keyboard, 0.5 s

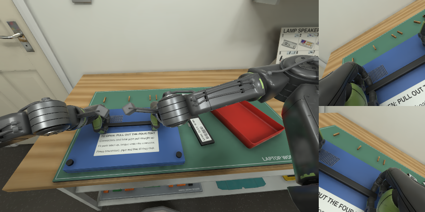R -24 393 320, -18 98 4, -7 -5 100, 4, tips 17 32 107, 18 59 109, 6 44 67, -10 40 59, -21 40 54. L -196 393 307, 16 98 7, 7 6 -100, 4, tips 17 -33 106, 18 -59 108, 7 -43 67, -10 -40 59, -21 -40 54. Base. Head -7 43. Camera 1208, 0 68 73, 100 0 0

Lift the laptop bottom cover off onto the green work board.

R> r11 w1 x4 middle 0 1 -3 ring 0 1 -2 little 0 1 -1 L> r12 w1 x4 middle 0 -1 -3 ring 0 -1 -2 little 0 -1 -3
